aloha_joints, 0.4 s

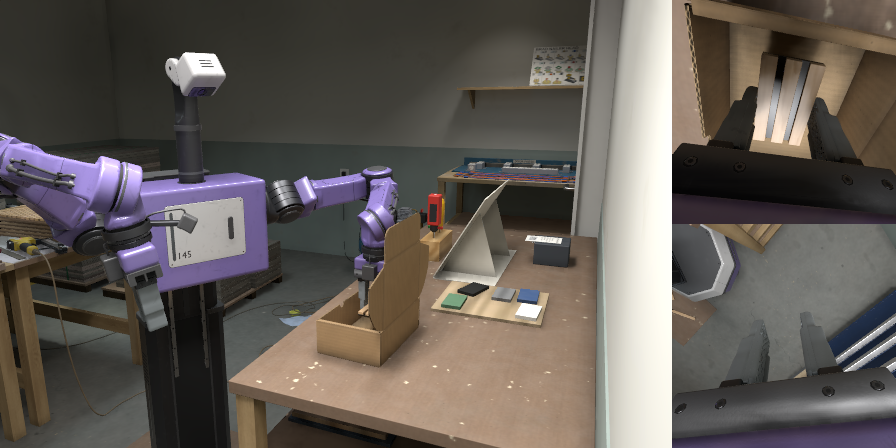R joints 143 39 38 84 110 95 -92, 554 -261 242, 1 17 -98, 100 -7 0, 34. L joints 133 81 44 129 62 100 130, 393 315 68, 0 0 -100, 90 44 0, 51. Torso joints 731. Base. Camera 1372 -485 574, -80 56 -23, 58 82 -1
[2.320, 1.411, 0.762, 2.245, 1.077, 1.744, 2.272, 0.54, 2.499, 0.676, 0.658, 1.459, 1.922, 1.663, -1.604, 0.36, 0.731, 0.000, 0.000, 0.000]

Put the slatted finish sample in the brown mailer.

[2.207, 1.378, 0.715, 2.225, 1.059, 1.568, 2.367, 0.48, 2.500, 0.676, 0.657, 1.460, 1.921, 1.663, -1.604, 0.36, 0.731, 0.000, 0.000, 0.000]
